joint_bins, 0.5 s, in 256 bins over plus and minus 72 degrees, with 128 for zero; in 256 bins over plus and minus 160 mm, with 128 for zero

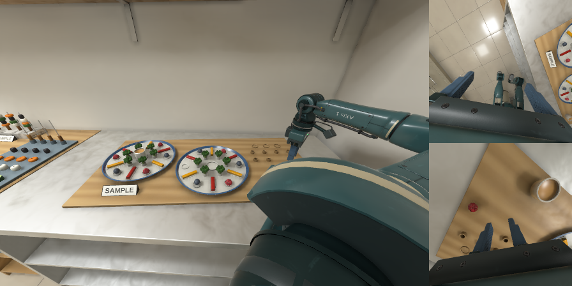R joints 78 126 -79 103 -83 91 -22, 156 -621 83, -1 1 -100, 0 100 1, 34. L joints 142 20 -130 54 -42 107 -157, 506 223 368, 0 0 -100, 0 -100 0, 110. Torso joints 335. Base. Head -49 32. Camera 88 -68 425, 56 -64 -52, -75 -66 0

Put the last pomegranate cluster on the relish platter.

130 126 119 104 126 123 105 79 128 128 128 128 128 128 128 255 128 128 128 128 128 128
